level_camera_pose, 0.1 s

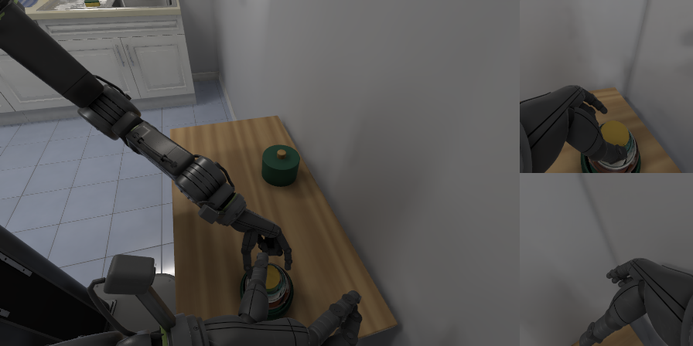R 54 261 95, 47 40 79, 87 -9 -48, 81, tips 13 -10 103, 18 89 104, 3 90 105, -11 90 102, -24 88 86. L 31 442 182, 17 71 -68, -97 1 -23, 38, tips 13 -5 104, 12 -74 106, 6 -36 58, -9 -34 50, -19 -34 46. Camera 543, 2 72 69, 100 -3 0
R513565274547540579587491452081t500500500i500500500m500500500r500500500l500500500 L508610296517571432403501477038t500500500i500500500m500500500r500500500l500500500

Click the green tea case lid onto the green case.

L509607307523571433405500468039t500501500m500499504r500500503l500500503
